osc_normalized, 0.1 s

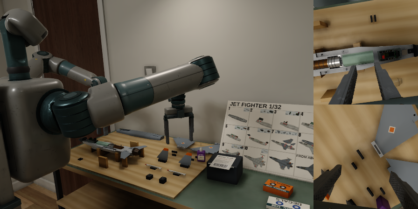R 669 -214 886, -1 0 -100, 74 -68 -1, 110. L 511 160 921, -5 0 -100, 1 100 0, 40. Base. Camera -350 -816 1315, 80 57 -20, 57 -82 -6

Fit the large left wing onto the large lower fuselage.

[0.125, 0.047, -0.040, 0.001, -0.004, -0.133, -0.72, 0.004, 0.113, 0.009, 0.006, -0.023, -0.001, 0.37, 0.000, 0.000, 0.000]
